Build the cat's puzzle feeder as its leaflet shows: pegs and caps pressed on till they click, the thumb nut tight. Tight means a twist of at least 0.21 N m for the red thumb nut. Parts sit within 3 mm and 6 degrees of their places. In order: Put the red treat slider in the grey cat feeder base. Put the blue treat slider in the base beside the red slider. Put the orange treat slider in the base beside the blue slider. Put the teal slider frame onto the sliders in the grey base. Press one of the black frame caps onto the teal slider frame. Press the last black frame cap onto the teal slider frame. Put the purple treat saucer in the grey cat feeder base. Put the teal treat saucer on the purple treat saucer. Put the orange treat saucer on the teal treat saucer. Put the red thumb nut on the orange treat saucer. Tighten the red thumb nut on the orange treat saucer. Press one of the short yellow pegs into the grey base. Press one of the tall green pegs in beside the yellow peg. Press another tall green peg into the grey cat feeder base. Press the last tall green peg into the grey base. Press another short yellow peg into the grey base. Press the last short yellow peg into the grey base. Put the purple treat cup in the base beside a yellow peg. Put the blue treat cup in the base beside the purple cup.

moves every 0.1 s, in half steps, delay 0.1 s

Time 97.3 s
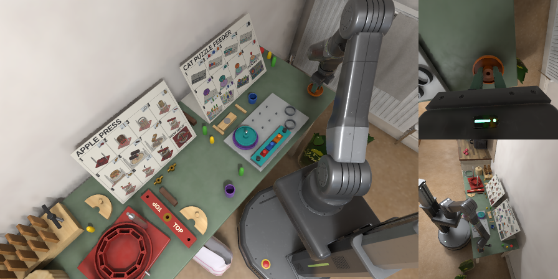C564 R619763443500600500579500562022e600626395

R425456447500494500500
R416470440500494500500
R413478436498492500500
R413484436498492500500
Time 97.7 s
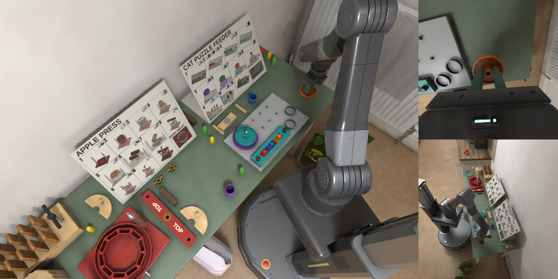C564 R604752432500600500576500565022e591615384

R414484438500492502500
R414484438500492502500
R413484436500492500500
R413486436500492500500
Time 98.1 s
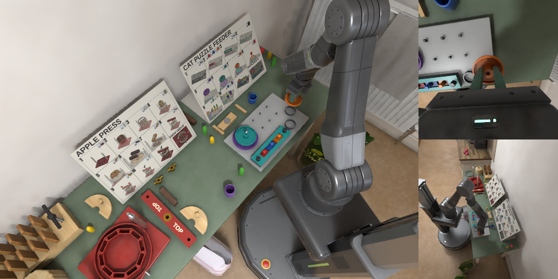C564 R585749419500600500572500570022e580609374

R415484436498492502500
R416484438498492502500
R414484438498494502500
R414484438500494502500
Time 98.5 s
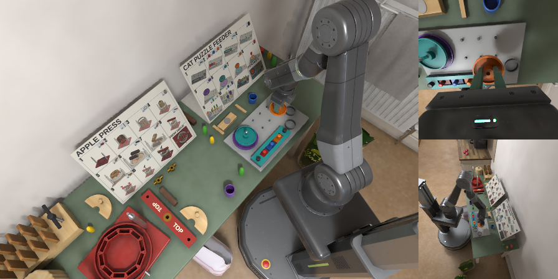C564 R566746405500600500567500574022e570604363

R413486436500492502500
R414486438498492502500
R418488440498494500500
R427498449498496500500
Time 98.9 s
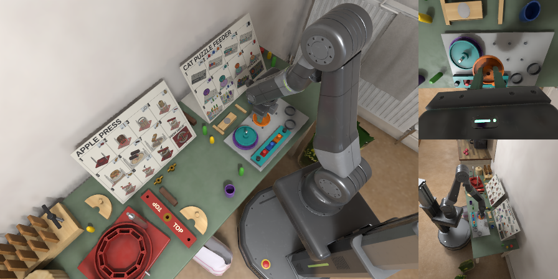C564 R547743391500600500563500578022e561602351

R442508459
R465518476500498502500
R485524490
R498516498
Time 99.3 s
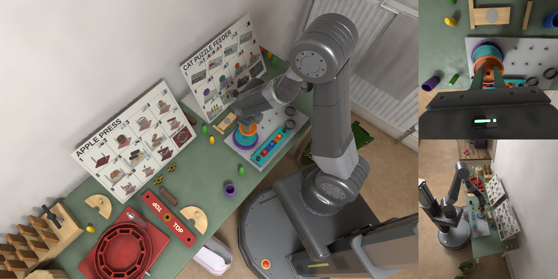C564 R534744382500600500561500579022e554603346

R502504500
hold
hold
hold
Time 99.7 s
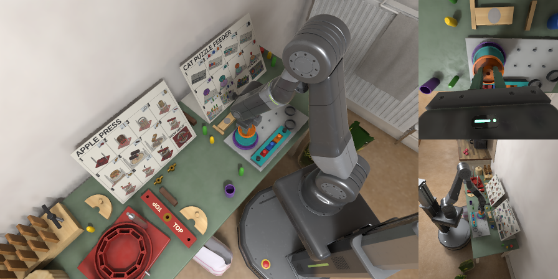C564 R534746382500600500561500579022e552604347

hold
hold
R502500502
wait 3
R504502499
R504504499
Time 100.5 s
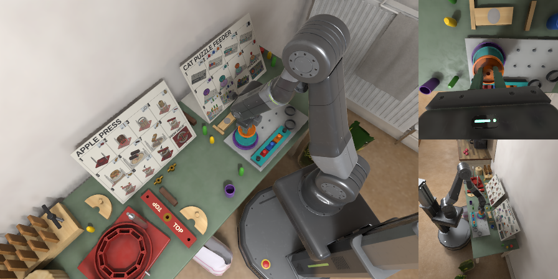C564 R534747382500600500561500579022e552604347

R502506498
R502508498
R502514500
R500520500
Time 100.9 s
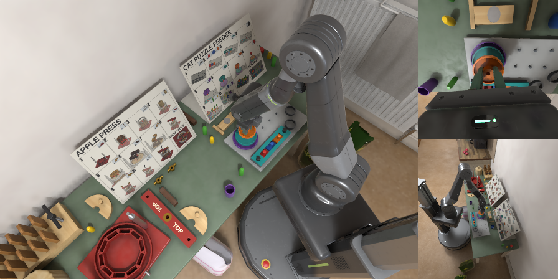C564 R534749382500600500561500579022e551605348

R500526500
R502528500
R502522500
R502512498
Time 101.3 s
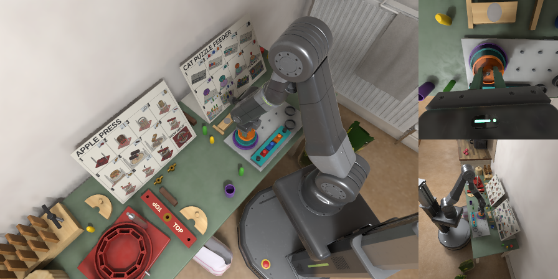C564 R534754382500600500561500579022e547608352

R502504498
hold
hold
R502500500498500500514
R502500500498500500511
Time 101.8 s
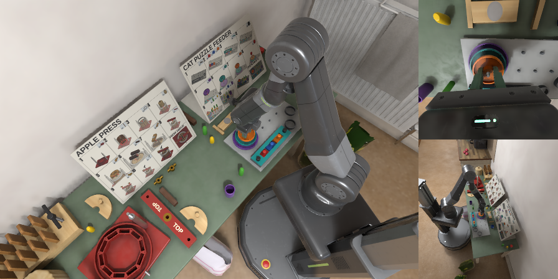C564 R534756382500600499561501579022e545610353

R502500500500500500500
hold
hold
hold
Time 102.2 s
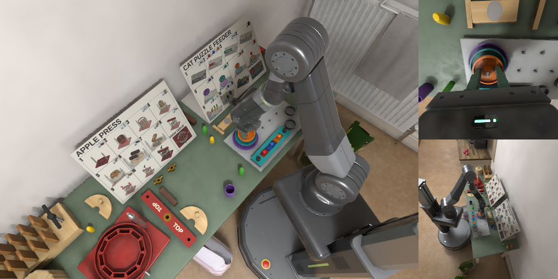C564 R534756382500600499561501579033e545610353

R500490500
R500472500
R504456501
R507444509
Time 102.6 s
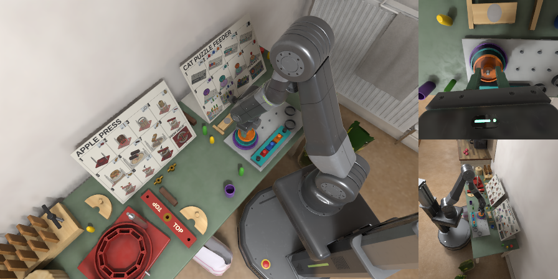C564 R534752382500600499561501579033e547608352

R516448530500500500508
R530464559502498502500
R539484582502496504500
R542498593502496504500
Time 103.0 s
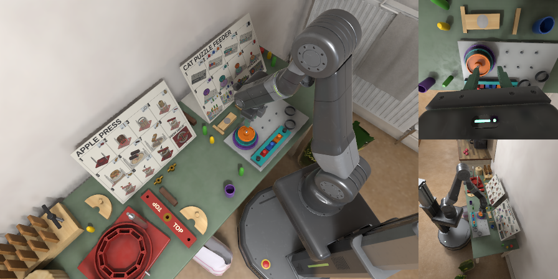C564 R539742391499600500560501580041e557603350

R545504597504494503500
R547506597504494503500
R545506597505494505500
R545506597505494505500
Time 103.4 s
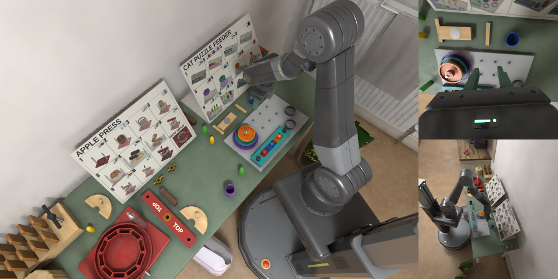C564 R548743413495600502557501582041e563606362

R545504597505494505500
R545504597505494505500
R544504595504494503500
R542504595506494503500
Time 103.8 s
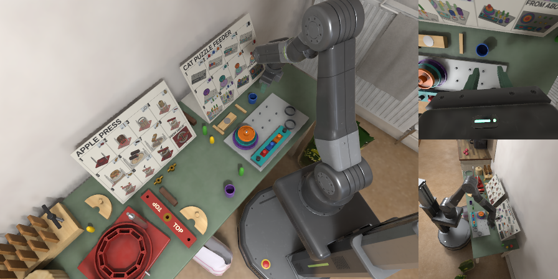C564 R558745435490599504553502585041e569612375

R541504598507494505500
R541504598505494505500
R539504598505494505500
R535504600505494505500
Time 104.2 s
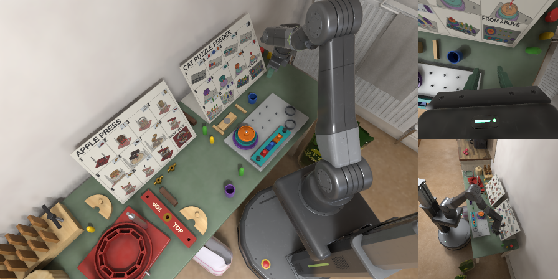C564 R567746457486599507548501588041e575620387

R531504601505496505500
R527504601503494506500
R517504603503494508500
R507504604505494507500
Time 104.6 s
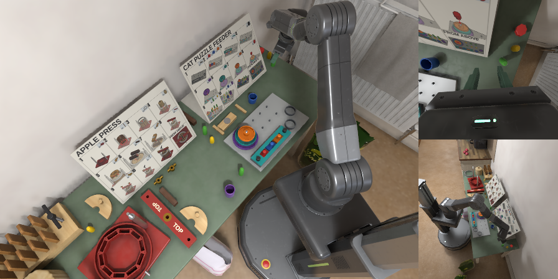C564 R573747480482598508544501590041e580632399

R490504598505494505500
R469504591504496503500
R456508578504498503500
R454514564502498504500
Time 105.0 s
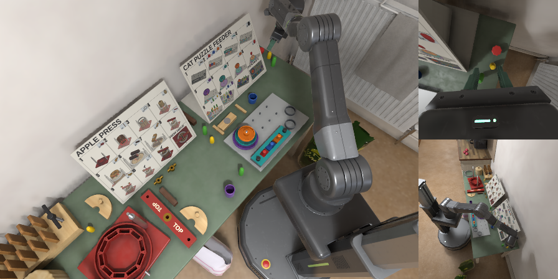C564 R569748502478597509541501591041e581650410

R464520547
R479524525
R491518507
R498508500
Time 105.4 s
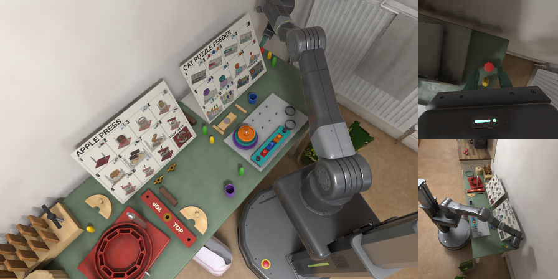C564 R563754511476597509540501592041e577667416

hold
hold
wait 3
R498496496
hold
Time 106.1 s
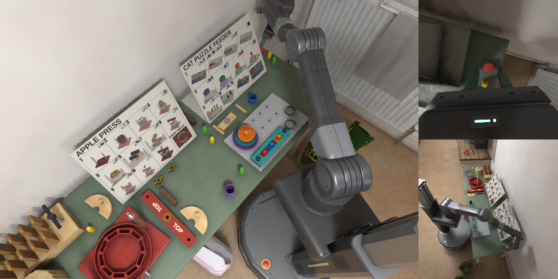C564 R563754511476597510540501592041e577668416

hold
R499498496
hold
R500498498
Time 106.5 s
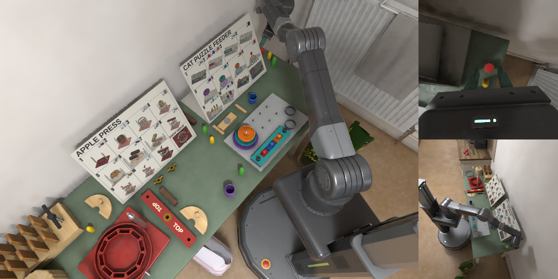C564 R563754511476597510540501592041e577667416

R500508498
R502518498
R502528498502500500500
R502534500
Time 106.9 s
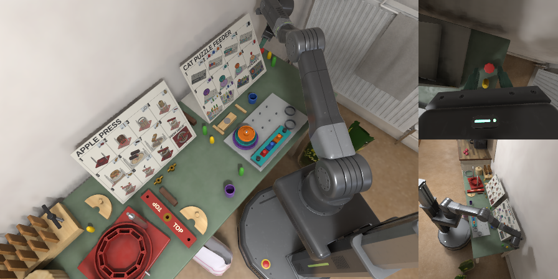C564 R563756510476597510540501592041e577668416

R500538498
R500536498
R500528498
R500520498500500500460
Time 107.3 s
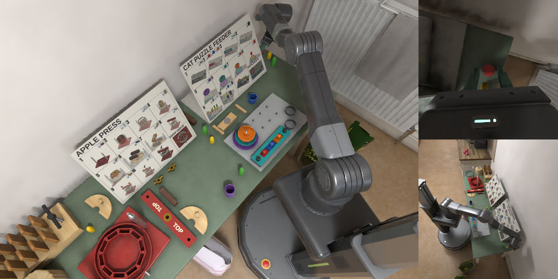C564 R563764511476597510540500592041e577673418

R500510498
R500504498
hold
hold
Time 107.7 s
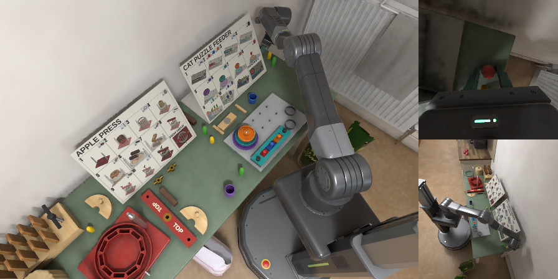C564 R563768511476597510540500592041e577675418

hold
hold
hold
R500480498
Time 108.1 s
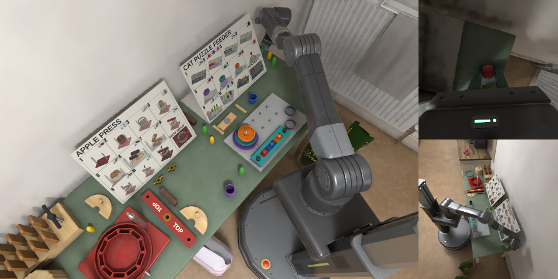C564 R563768511476597510540500592028e577675418

R502460498
R513438492500498500500
R528430484500494500500
R551440475500488500500
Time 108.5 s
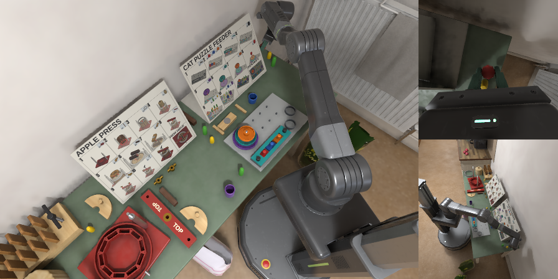C564 R565758510476597510539500592028e577670417

R570462465500484500500
R569480455500482500500
R551488443500480500500
R524490422500478498500
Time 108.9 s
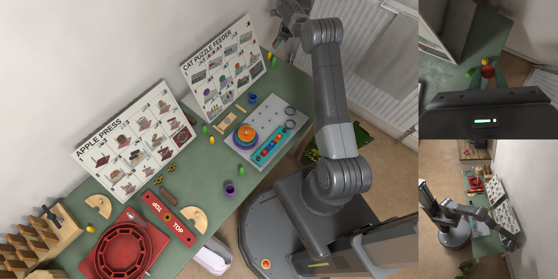C564 R579751502475596508527500596028e585656413

R504488403500474498500
R484486393498472500500
R474488392498472500500
R467488395498472500500
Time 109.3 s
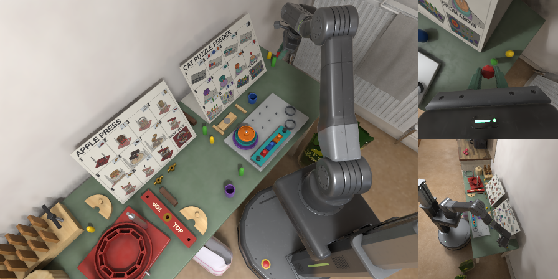C564 R579749481474596502508500600028e587640405

R463488398500470500500
R459488398500470498500
R457488399498472498500
R455488399498472500500
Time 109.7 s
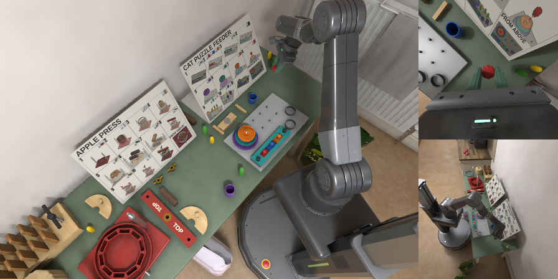C564 R571747458475597497485500599028e582626394

R453488401498472500500
R453488401498472500500
R453488401500472500500
R453488401500472500500
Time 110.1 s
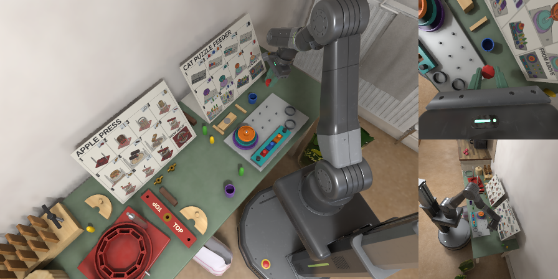C564 R561744436476597491464500593028e576617384

R453488401498470500500
R453490403498470500500
R453490403500472500500
R453488403500472502500
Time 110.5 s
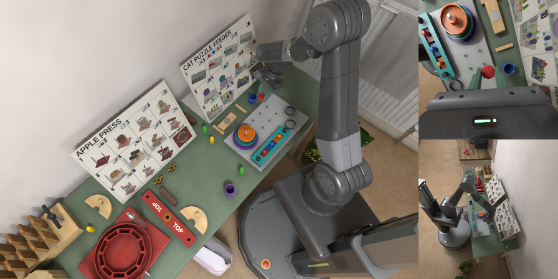C564 R550742415479597485444500583028e570610372

R453488403498472502500
R453488403498476500500
R454492407500480500500
R461500418500486500500
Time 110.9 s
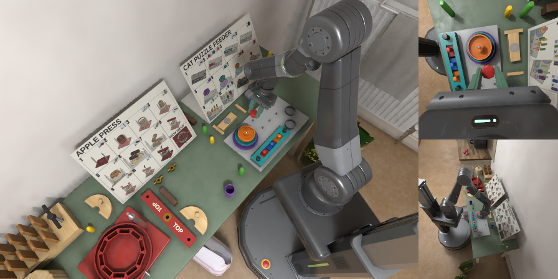C564 R540740394482597482429500571028e565604360

R470512435
R483520462498498500500
R494522483
R499514496
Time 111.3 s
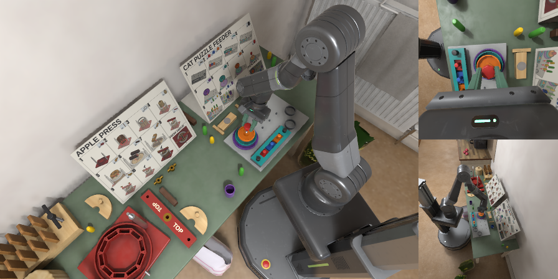C564 R534743382483597480426501567028e560603353

hold
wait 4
R502500500
R502502500
hold
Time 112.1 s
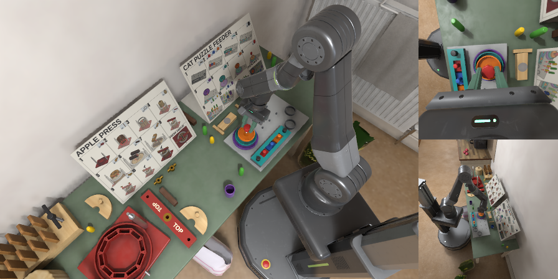C564 R534745382483597480426501567028e558604355

hold
hold
R502500500
R502504498502500502500
R500506498
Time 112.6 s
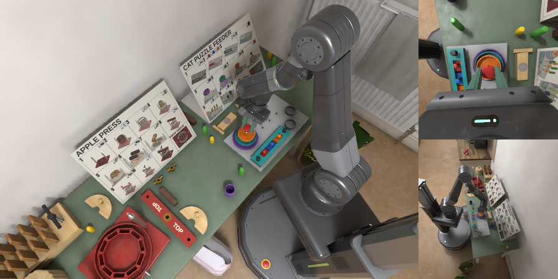C564 R534745382483597480426501567028e558604355

R500508500
R502510500
R502510498
hold
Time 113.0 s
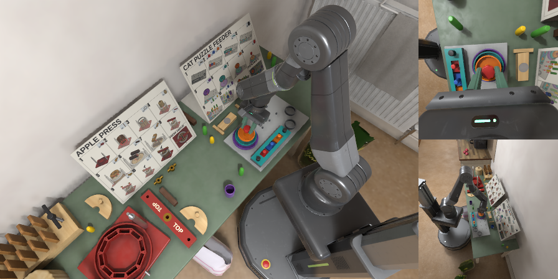C564 R534747382483597481426500567028e557605356

R502500500
hold
hold
R502500500500514500500
R502500500500530500500
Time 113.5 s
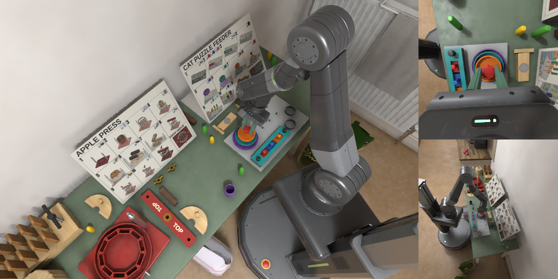C564 R534748382482597481427500568028e557606357

R502500500500536500500
R502500500500536500500
R502500500500538500500
R502500500500538500500
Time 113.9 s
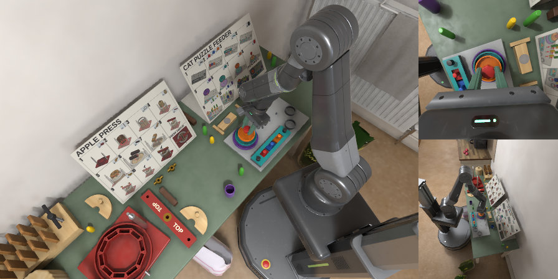C564 R534748382478597487447500585028e558605356

R502500500500536500500
R502500500500534500514
R502500500500522500510
hold
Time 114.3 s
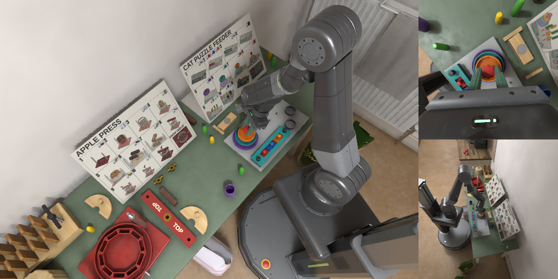C564 R534748382475597493471500596028e559604354

hold
hold
hold
R502498498500500498500
R502500498501500490500
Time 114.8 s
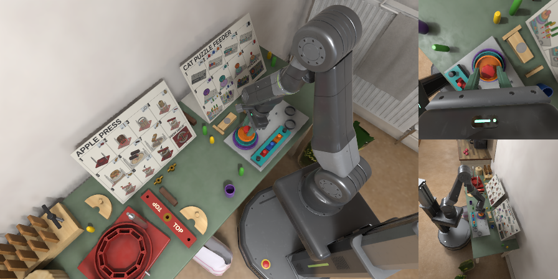C564 R534748382475597493472500596038e559604354

R502502498504500483500
R500502498507500479500
R502500500507500479500
R502500500507500479500
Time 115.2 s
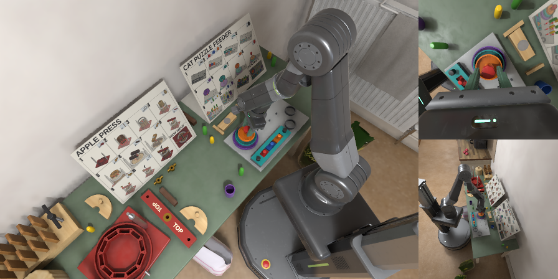C564 R534748382486599495472501596038e555604351

R502500500507500479500
hold
R500500500
R502500500502500500500
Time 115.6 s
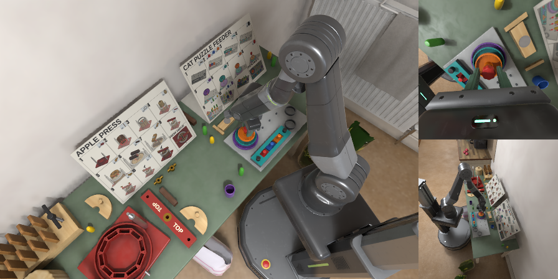C564 R534748382500600500472500596038e551605348

R502498500500500500462
R502498500500500500500
hold
hold
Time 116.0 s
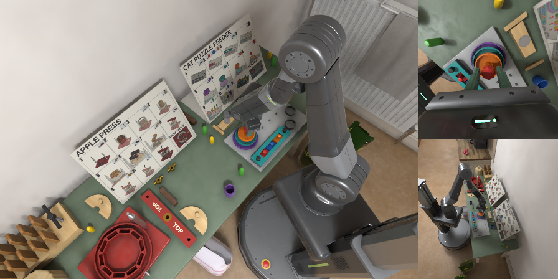C564 R534748382500600500472500596029e551605348

hold
hold
R502500498500530500500
R502500498500564500500
R502500498500588500500
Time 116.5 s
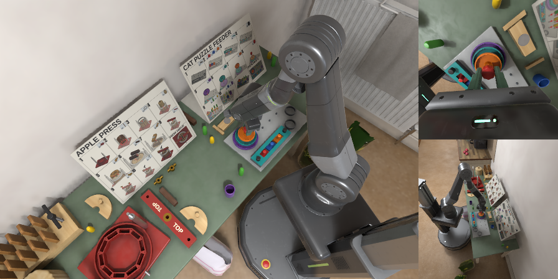C564 R534748382500600500481500598028e551605348

R502500498500600500500
R502500498500604500500
R502500498500606500500
R502500498500606500500
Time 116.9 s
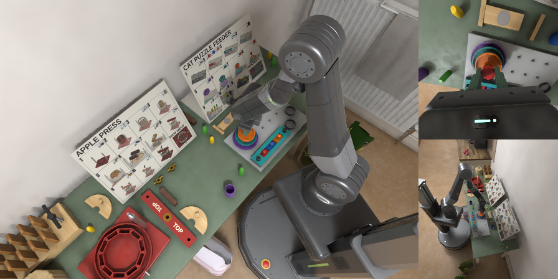C564 R534748382500600500551500586028e551605348

R502500498500606502500
R502500498500606502500
R502500498500606500500
R502500498498606500500
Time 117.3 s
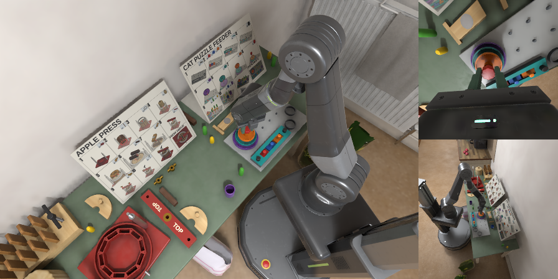C564 R534748382500600501598500522028e551605348

R502500498498606502500
R502500498500606500500
R502500498500606500500
R502500498500606502500
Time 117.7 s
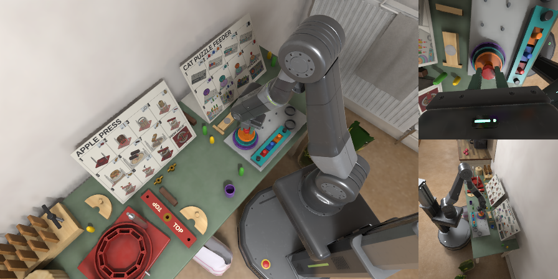C564 R534748382500600500583500444028e551605348

R502498498500606500500
R502498498500606500500
R502498498500604502500
R502498498500592500500
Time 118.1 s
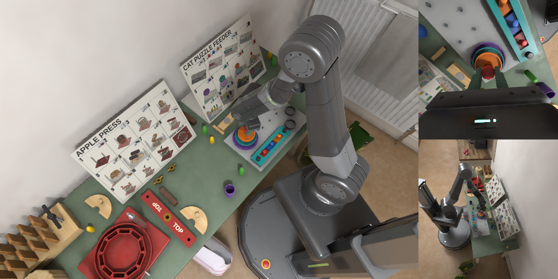C564 R534748382500600500516500401028e551605348

R502498498500574500514
R502498498500544500509
hold
hold
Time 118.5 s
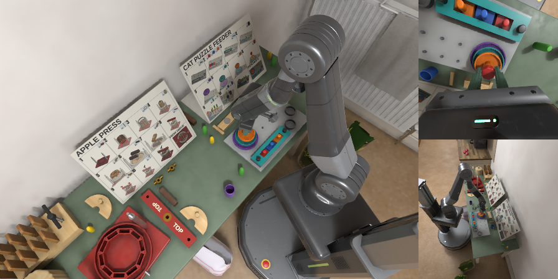C564 R534748382500600500463500407028e551605349

hold
hold
hold
hold
R500500500500470500500
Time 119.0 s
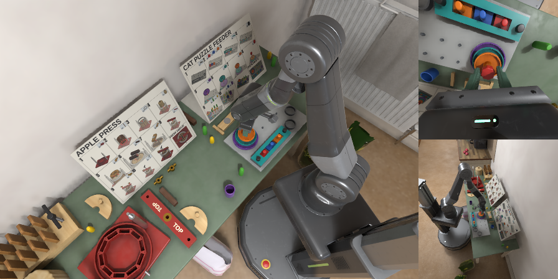C564 R534748382500600500462500407037e551605348

R500500500500436500500
R502500500500414502500
R502498500500402502500
R502498500500398500500
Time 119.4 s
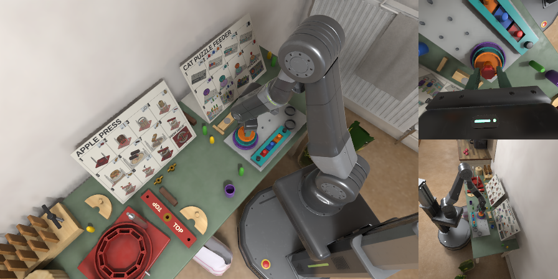C564 R534749382500600500512500401037e551605349

R502498498500396500500
R502500498500396500500
R502500500500396500500
R500500500500396500500
